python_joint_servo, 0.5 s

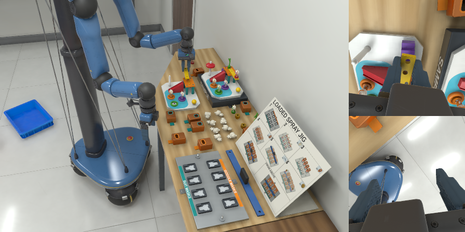R joints 31 2 110 0 -112 -28, 387 -402 903, 0 0 -100, -5 -100 0, 94. L joints -10 10 103 0 -113 114, 476 148 914, -1 1 -100, 97 25 0, 21. Torso joints 736. Base. Camera 680 -1437 1894, -13 75 -64, 98 18 1
right.servo_j([0.545, 0.040, 1.925, -0.001, -1.962, -0.491])
right.gripper.move(0.094)
left.servo_j([-0.171, 0.166, 1.804, -0.005, -1.977, 1.997])
left.gripper.move(0.021)
torso.move(0.736)
base.move(0.000, 0.000, 0.000)

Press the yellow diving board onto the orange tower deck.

right.servo_j([0.545, 0.039, 1.927, 0.000, -1.963, -0.491])
left.servo_j([-0.338, 0.306, 1.595, 0.006, -1.903, 2.273])
left.gripper.move(0.000)
